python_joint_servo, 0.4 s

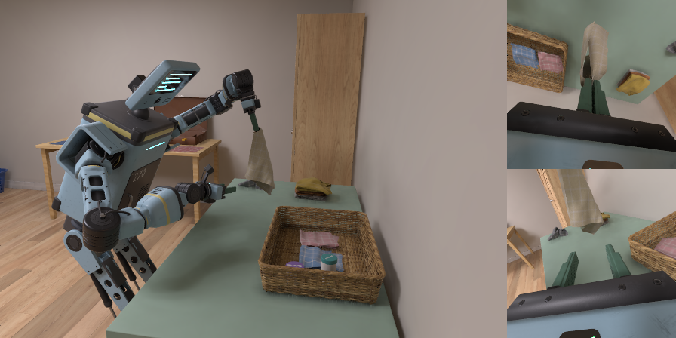R joints 72 53 -62 127 -120 17 6, 472 -49 196, 43 89 -16, 90 -44 0, 49. L joints 143 33 -85 88 99 -103 62, 538 176 400, 29 1 -96, -9 100 -1, 2. Torso joints 424. Base. Camera 821 -1345 622, -18 95 -25, 98 19 1
right.servo_j([1.265, 0.922, -1.081, 2.211, -2.095, 0.304, 0.106])
right.gripper.move(0.049)
left.servo_j([2.501, 0.575, -1.478, 1.541, 1.732, -1.790, 1.077])
left.gripper.move(0.002)
torso.move(0.424)
base.move(0.000, 0.000, 0.000)

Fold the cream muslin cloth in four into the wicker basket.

right.servo_j([1.080, 0.845, -0.912, 2.281, -2.399, 0.431, 0.303])
right.gripper.move(0.046)
left.servo_j([2.510, 0.522, -1.489, 1.490, 1.751, -1.799, 1.351])
left.gripper.move(0.000)
